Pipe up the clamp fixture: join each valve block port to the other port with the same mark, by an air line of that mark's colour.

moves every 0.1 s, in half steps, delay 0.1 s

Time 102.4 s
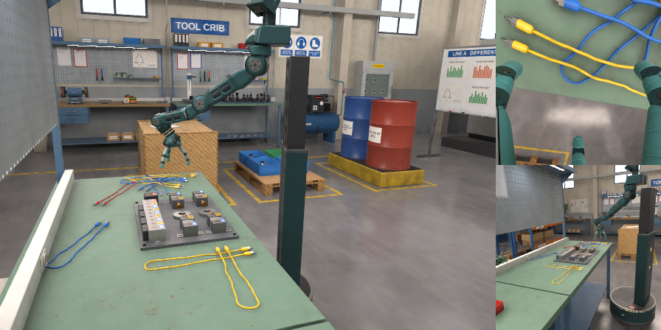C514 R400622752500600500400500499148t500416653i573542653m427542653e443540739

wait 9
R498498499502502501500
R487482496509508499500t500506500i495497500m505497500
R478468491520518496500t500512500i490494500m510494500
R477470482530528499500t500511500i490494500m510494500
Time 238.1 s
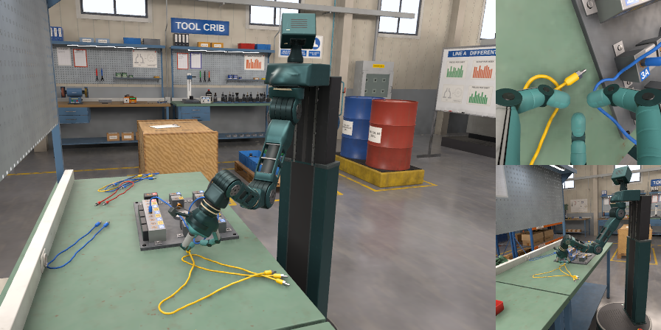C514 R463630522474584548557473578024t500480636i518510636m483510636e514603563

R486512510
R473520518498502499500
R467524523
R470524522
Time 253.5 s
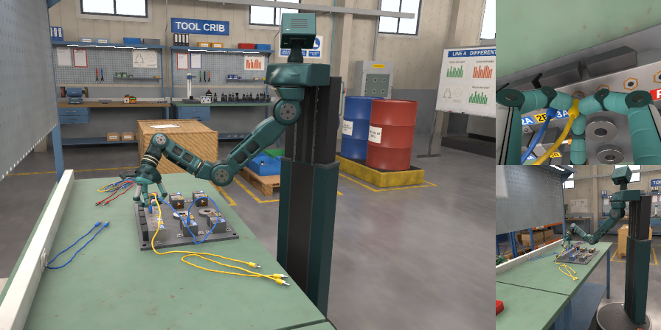C514 R412623581503600495550503587011t500484635i508505632m487508636e477595605

hold
hold
Rt500503502i504503505m502499501
Rt500504502m503498501
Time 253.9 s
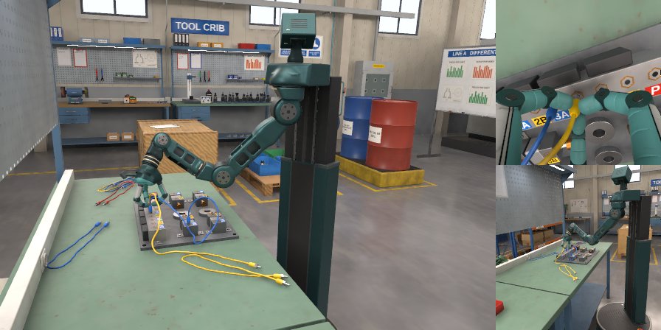C514 R412623581500600500550500587011t500484635i508505632m487508636e479596602

Rt500500501i503502503m500500501
Rt500506494i491495493m510494492
Rt500514488i482489483m518489482
R500500500t500518485i478488479m523487477
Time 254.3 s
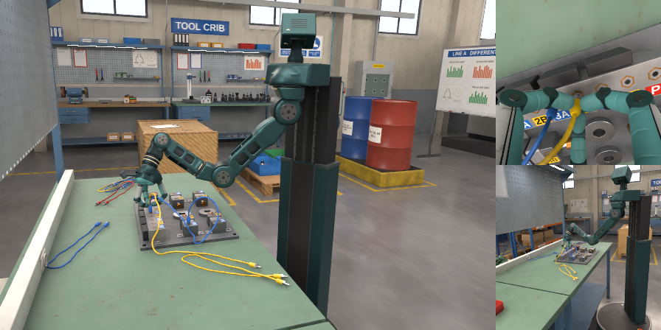C514 R412623581500600500550500587008t500486635i509505633m489507635e478596602

Rt500515488i483490484m520488481
Rt500512491i486492489m516491486
R500500500i487492489
R500506500
R503512499501500498500
R503518499i486492489m517490485
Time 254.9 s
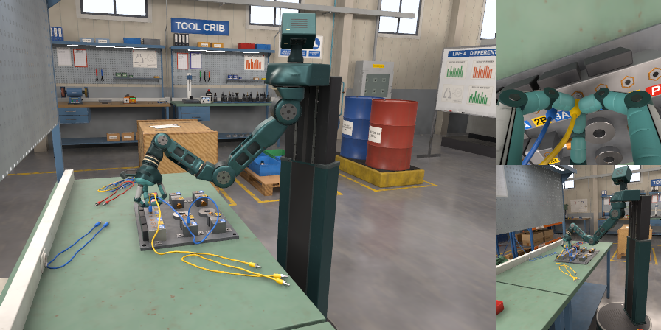C514 R412623581500600500550500587008t500486635i508505633m489507635e479596602

R502522501499500496500t500514489i484491486m519489482
R502528501t500516488i482490485m521488480
R503532499502500494500t500517487i481489484m522487479
R504538499i481489483
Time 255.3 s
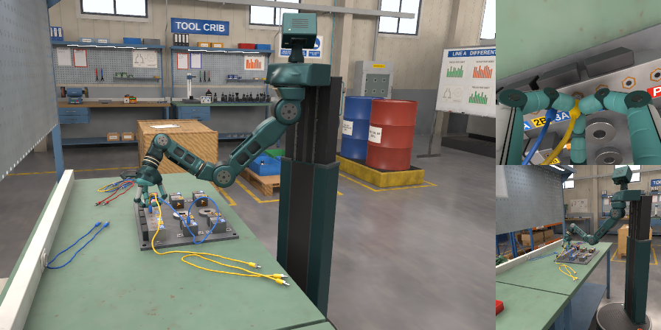C514 R412624581500600499550501587008t500486635i509505632m488507635e478596603

R504542499
R504540499
R504528499
R504510499501500498500
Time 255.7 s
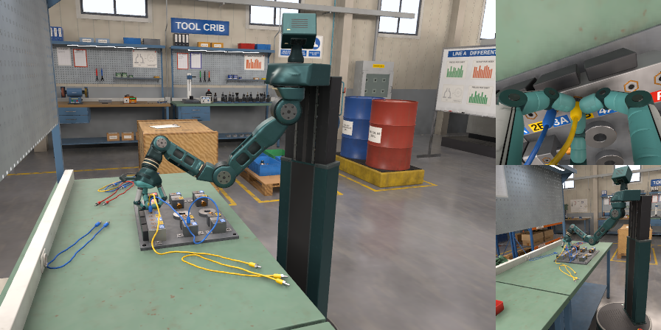C514 R412626581501600499550500587008t500487634i509505633m489507634e479597603

R503500499502500501500
R503498499
Ri480488480
hold
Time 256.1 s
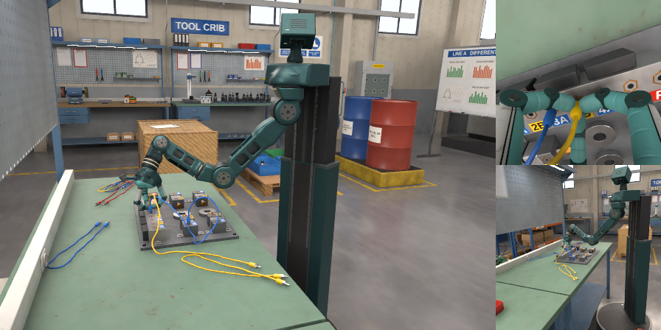C514 R412625581501600500550499587008t500487635i509505634m489507635e479597603

hold
Rt500512491i485491487m516490485
Rt500504498i495497497m506497497
Rt500499500i501500500m500500501
Rt500498500m499501500
Rt500498500i502501500m498501500
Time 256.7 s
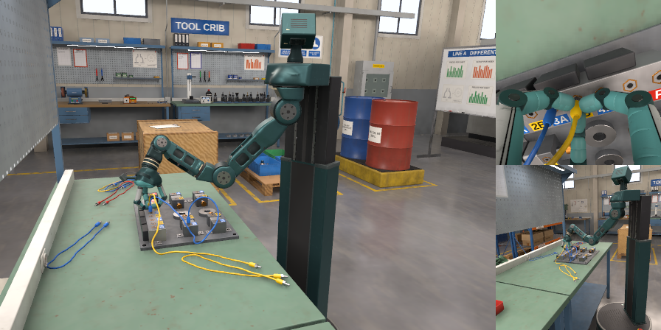C514 R412625581501600500550500587009t500485635i509505634m488507636e479597602

Rt500498500i502501500m498501500
Rt500495500i506503500m495503500
Ri507504501
Rt500497501i506503502
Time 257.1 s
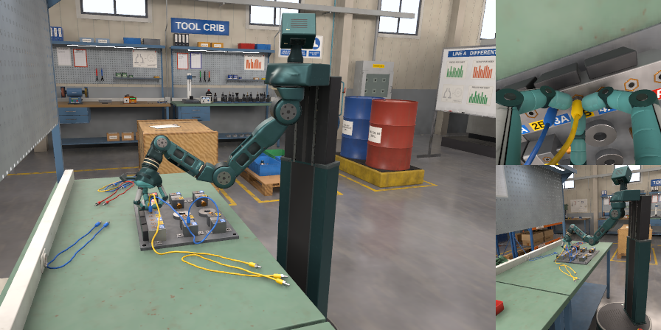C514 R412625581501600500550499587018t500481635i513508634m485509636e479597602

Rm498501501
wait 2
R500498500
R500492500e500494500
R500482500e502482501
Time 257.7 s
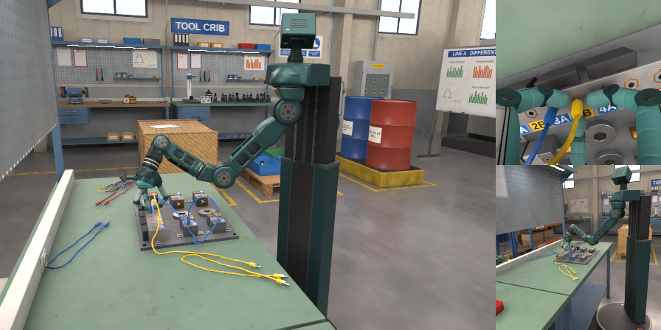C514 R412625581501600500550499587024t500479636i518510636m482510637e479597602

R500470500e502470501
R500460500e500462500
R500452500e497458501
R500452500e497458501
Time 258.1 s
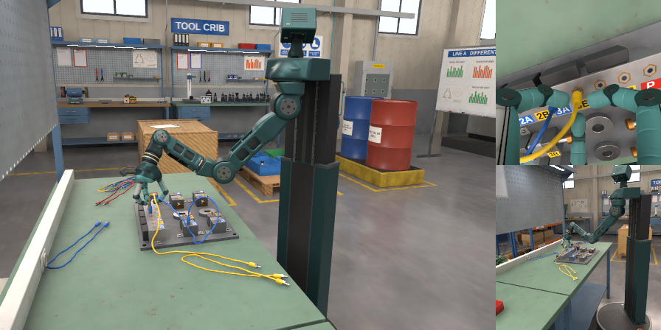C514 R412619581501600500550499587024t500479636i518510636m482510637e479591602

R500458500e500460500
R500462500e502462501
R500460500e502462501
R502462501e502462501
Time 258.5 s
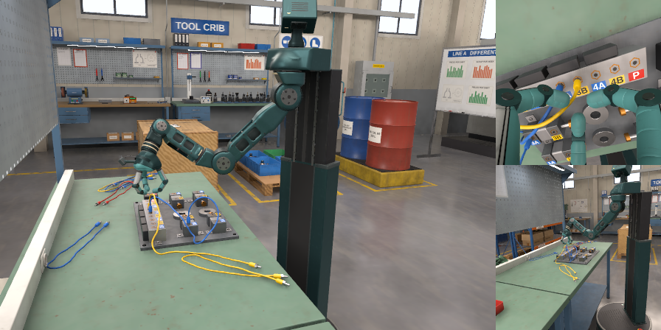C514 R412609581501600500550499587024t500479636i518510636m482510637e478582602

R501462498e502462501
R501460498e500462500
R500462500e500462500
R500464500e501462503
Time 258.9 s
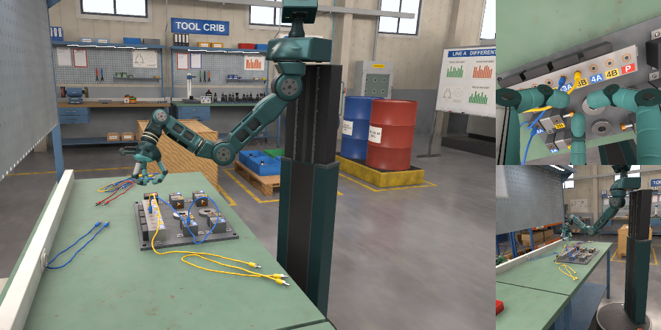C514 R412600581501600500550499587024t500479636i518510636m482510637e478573602

R500462500e502462501
R500462500e502462501
R500460500e499460502
R500460500e502460501
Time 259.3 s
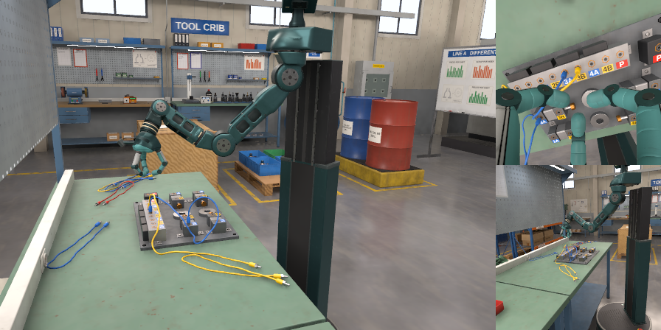C514 R412592581501600500550499587024t500479636i518510636m482510637e478565602

R500460500e502460501
R500466500e504462501
R500476500e506468502
R500488500e504482501
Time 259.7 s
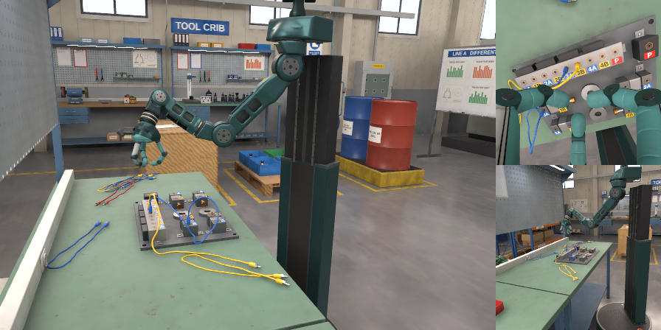C514 R412583581501600500550499587024t500479636i518510636m482510637e479556602

R500496500
hold
hold
hold
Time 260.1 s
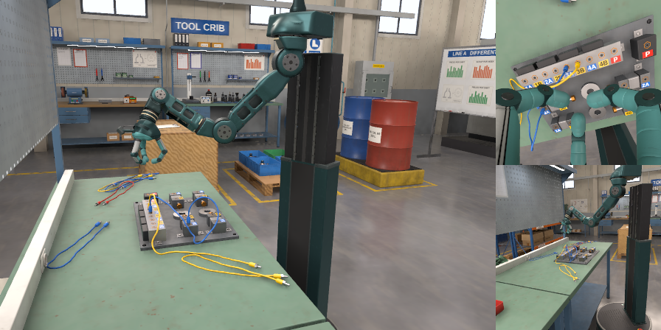C514 R412582581501600500550499587024t500479636i518510636m482510637e479553602

R505498497497498501500
R525502481494490500500
R548508463492480497500
R571510445489470496500
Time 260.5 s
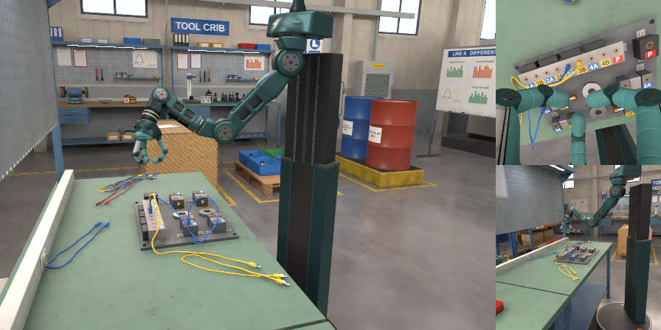C514 R414582579501600498547501588024t500479636i518510636m482510637e480555602

R587512434485464495500
R593514429483462494500
R593514428483460494500
R593514428483460494500
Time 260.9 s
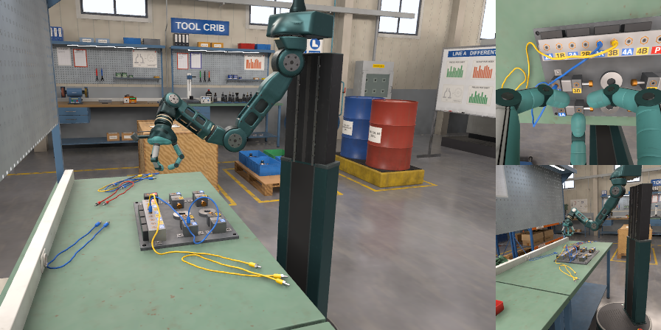C514 R432585566505599489523510597024t500479636i518510636m482510637e490561600

R593514429484462492500
R593514429483462494500
R593514428483462494500
R591514429483462494500
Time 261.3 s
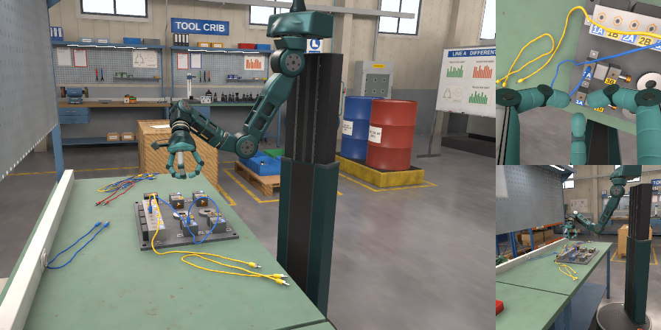C514 R453588550514597479494521598024t500479636i518510636m482510637e500567597

R591514429481462494500
R591514429481462494500
R593514429483462494500
R591514429482464496500
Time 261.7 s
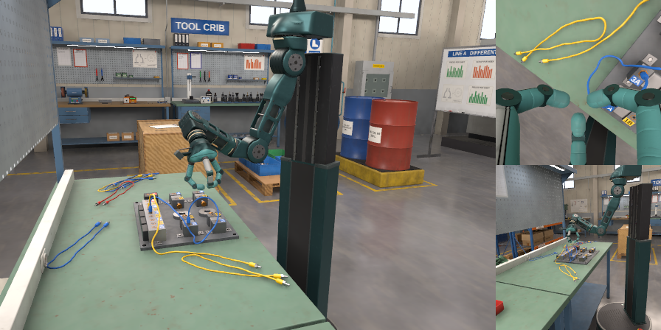C514 R474591534524593473468534588024t500479636i518510636m482510637e508570594

R591520427482466496500
R586532430482466496500
R580550436482464496500
R562574451484468497500
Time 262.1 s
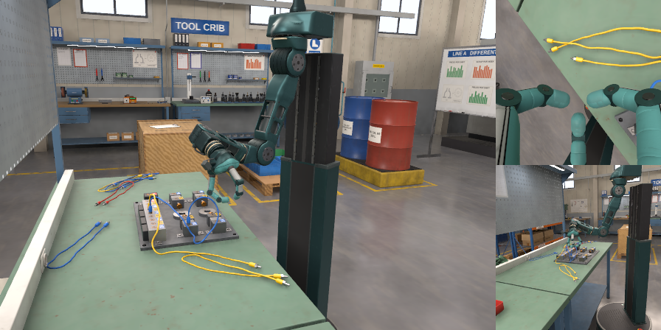C514 R495595519535589469447545571024t500479636i518510636m482510637e514571590

R543596466485472499500
R518610483487476500500
R499612496490480499500
R495592503494488500500
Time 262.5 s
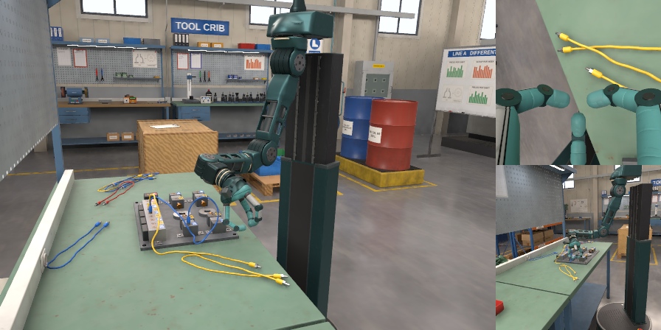C514 R505615511543585469434553553024t500479636i518510636m482510637e514570585

R497566501497494501500
R499536502
R501510503499500502500
hold
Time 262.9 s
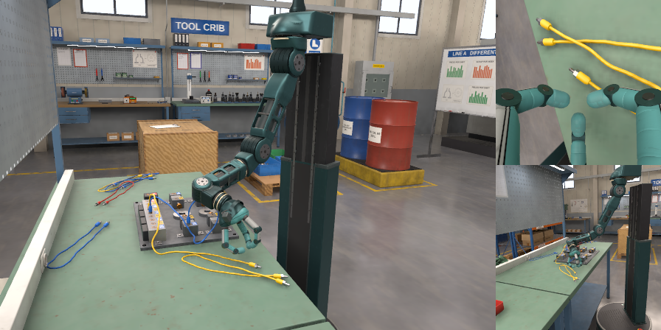C514 R505630511546584470431555547024t500479636i518510636m482510637e509566580

R500500500
hold
hold
hold
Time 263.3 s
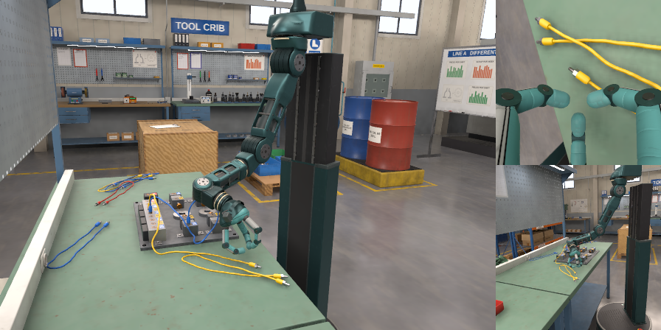C514 R505630511545584469430554547024t500479636i518510636m482510637e510567581

hold
R508510484
R515520467
R518522459500498500500
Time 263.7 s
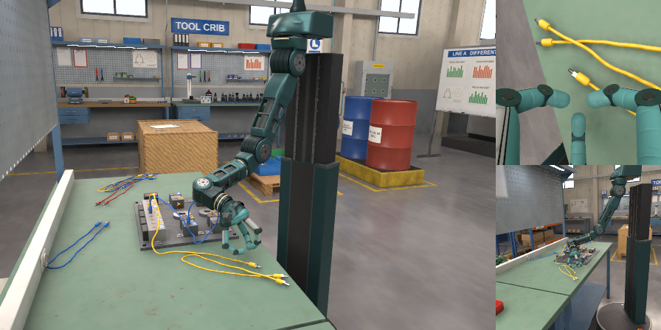C514 R505631510545584469430554547024t500479636i518510636m482510637e509566580

R516522463
R509522478
R504520495
R500514500
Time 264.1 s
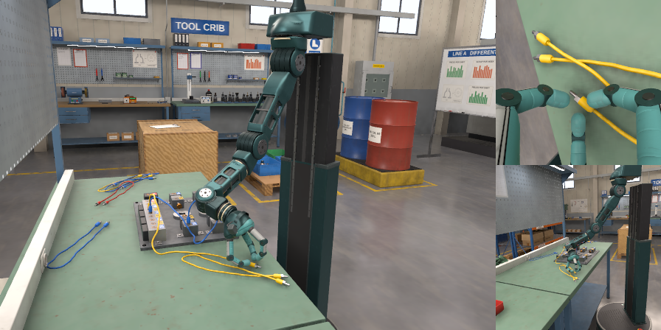C514 R509636503545584470430554546024t500479636i518510636m482510637e505560570

R499510502
hold
R501506503503500499500i501501502
hold
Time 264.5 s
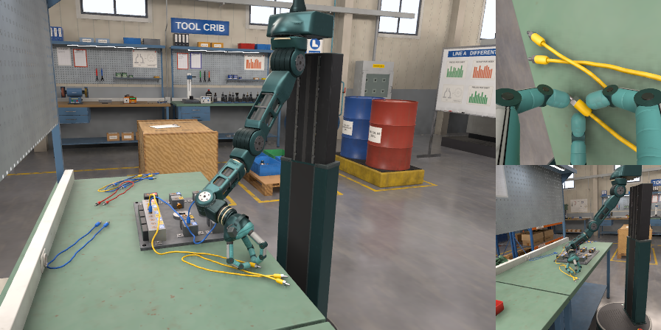C514 R509638502545584469430555546023t500479636i516510635m482510637e503557567

hold
Ri503502503
Ri504502503
Rt500503500i500500502m503498500
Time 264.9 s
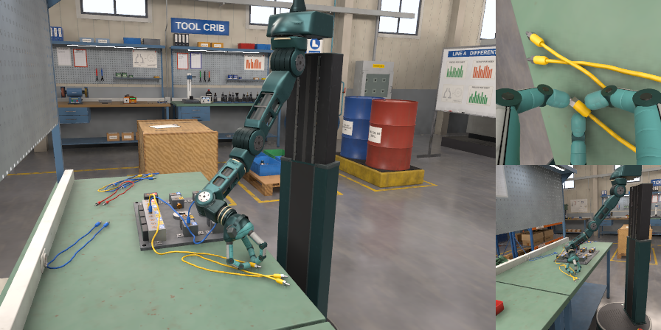C514 R508638502545584469430554546023t500479636i515509635m482510637e502557567

R503504503t500505500i497498501m504497500
Rm505497500
Rt500504501i497498501m505497500
Rt500504501i496498501m504497500
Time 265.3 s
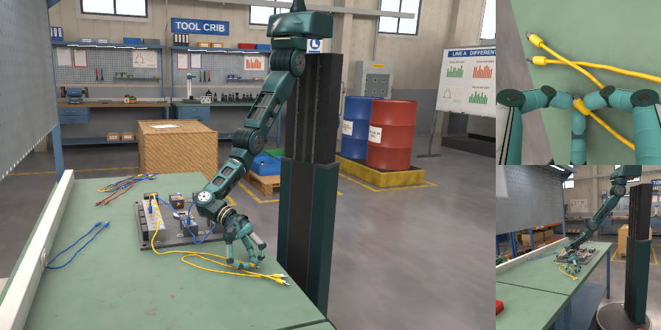C514 R508638502544584469430554546016t500484636i514508636m486508637e502557567

Rt500504500i501500500m500500499
Rt500501498i497498498m505497497
Rt500504497i492495495m509495494
Rt500506495i488493492m513492491
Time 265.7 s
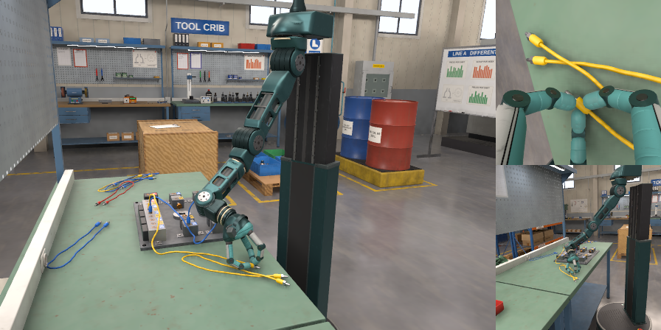C514 R508638502544584469430554546012t500488636i514508636m487508637e502557567

Rt500507495i486492491m515491489
hold
Rt500502499
hold
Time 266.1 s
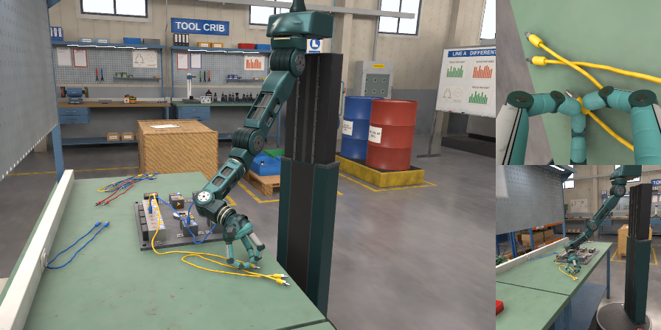C514 R508638502544584469430554546007t500495631i513507636m487508638e502557567

Rt500500501i487493492m515491488
Ri488493493m515492489
R507498504t500494505i497498500m504498497
R507490504t500494505i497498500m505497496
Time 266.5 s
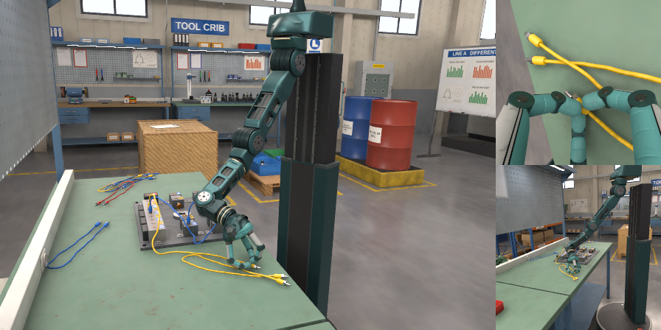C514 R508638502544584469430554546007t500495631i512507636m487508639e502557567

R505480504i496498500m506497496
R502470501499498502500i495497499
R500462500494494513500i494497498m506496496
R500454500488488523500i494496496m507496495
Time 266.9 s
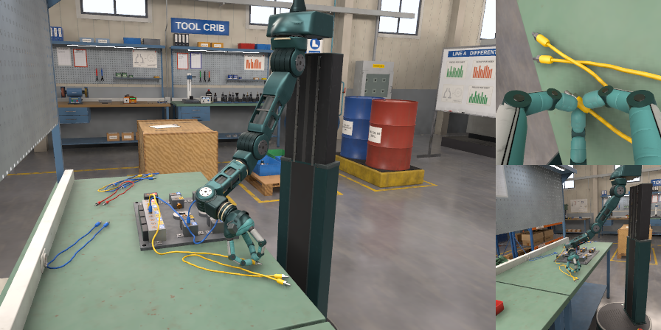C514 R509634502544584470429554546011t500489636i513508639m487507638e507562572

R501444504485484533500i493496495
R499434508485482539500m508496494
R494430511484480543500i492495494m508495494
R489426515481478546500i492495493
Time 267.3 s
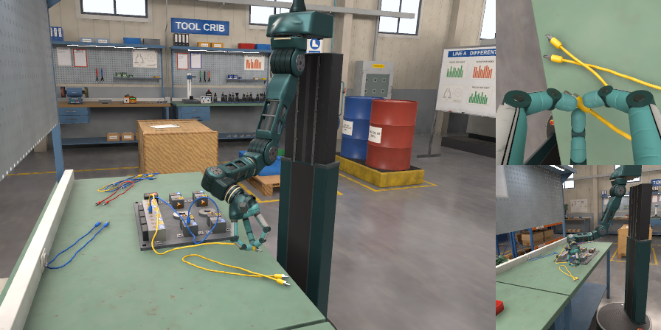C514 R508622503527589465414539532011t500489636i513507640m487507638e517569582

R483428520480480548500i491495492m509495493
R477430524480480548500m510494493
R474432529482480549500i490494492
R470436534484480549500i489494491m511494492
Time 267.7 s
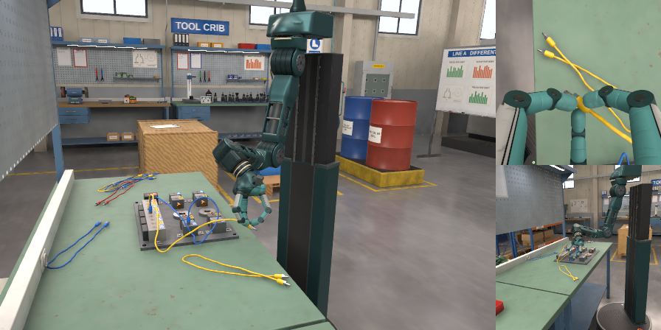C514 R504607507501588453401509514011t500489636i513508639m487507638e523573589

R469444538484482549500
R465450541484482549500i488493490
R462454546483480551500m512493491
R458458551485480552500t500499501i487492489
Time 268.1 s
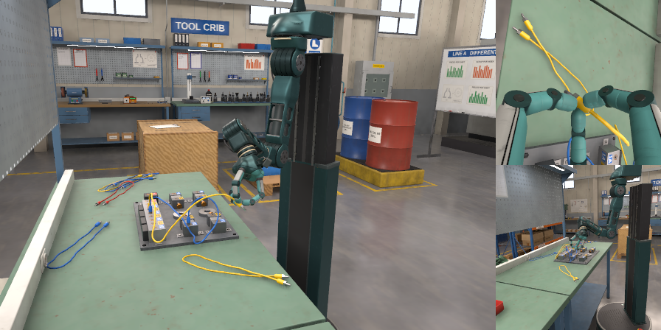C514 R496594515478577440404472501011t500489636i513508639m487507638e528575596

R453464554488480551500m513493491
R450470557492478550500i486492488m513492490
R446476562496474549500i485492487
R441482565498472550500m514492489
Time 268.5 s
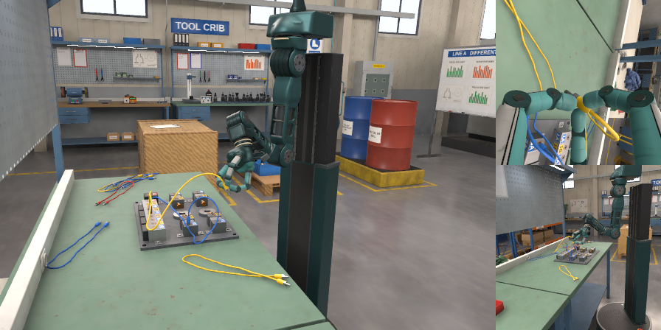C514 R485585527462558428422438491011t500489637i513508639m487507638e533576605

R438492566501470549500i484491486
R436500567506468546500m515491488
R434510567512464542500i483490485
R434520567515462537500i483490484
